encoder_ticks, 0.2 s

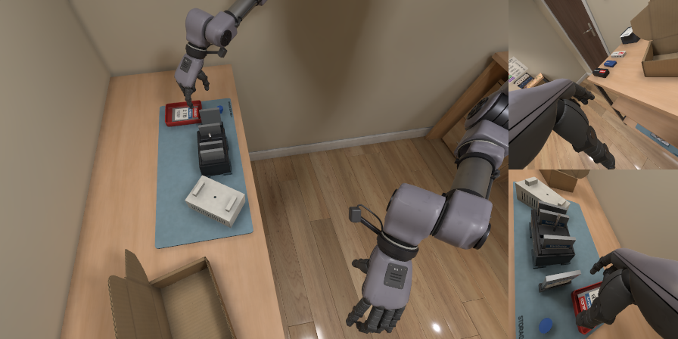R joints -16 47 92 43 -47 1, 379 -545 134, -14 -5 -99, 99 2 -14, 51, tips 14 2 125, 25 91 126, 5 43 74, -11 40 66, -27 37 59. L joints 17 -3 82 161 60 -149, 599 164 162, 10 -3 -99, -90 -43 -7, 96, tips 15 12 123, 26 -105 124, 5 -106 125, -16 -106 122, -40 -102 103. Torso joints 777. Base. Camera 782 39 749, -41 -33 -85, -63 77 0
1871,2582,3094,2541,1514,2058,51,14,2,125,25,91,126,5,43,74,-11,40,66,-27,37,59,2239,2011,2978,3878,2732,350,96,15,12,123,26,-105,124,5,-106,125,-16,-106,122,-40,-102,103,777,0,0,2048

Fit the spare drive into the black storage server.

1861,2504,3150,2284,1448,2384,51,15,2,125,24,91,126,5,43,74,-12,41,65,-27,37,59,2239,2011,2978,3879,2732,350,96,15,12,123,26,-105,124,5,-106,125,-16,-106,122,-40,-102,103,777,0,0,2048
